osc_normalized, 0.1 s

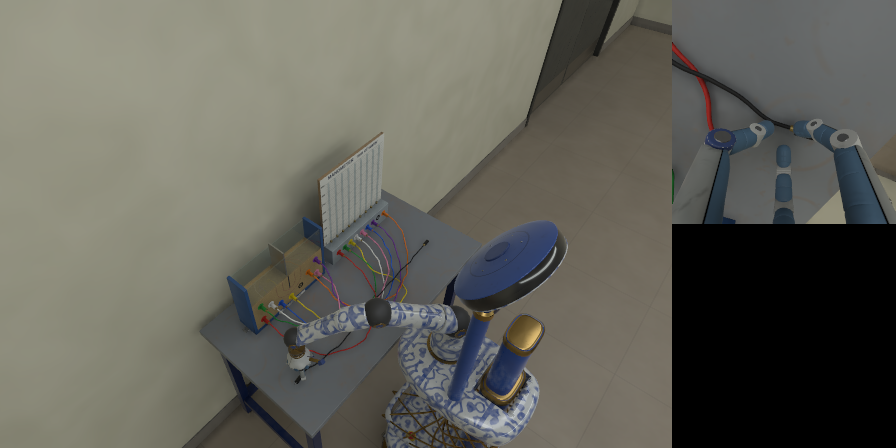R 448 410 36, -1 -4 -100, 10 99 -4, 26, tips 0 -22 147, 18 11 147, -18 10 147. Base. Camera -256 950 1768, 47 -51 -72, -76 -65 -3

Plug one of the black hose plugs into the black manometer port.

[-0.001, -0.050, 0.121, -0.034, -0.002, 0.007, 0.62, 0.000, 0.000, 0.000, 0.000, 0.000, 0.000, 0.000, 0.000, 0.000, 0.000, 0.000, 0.000]
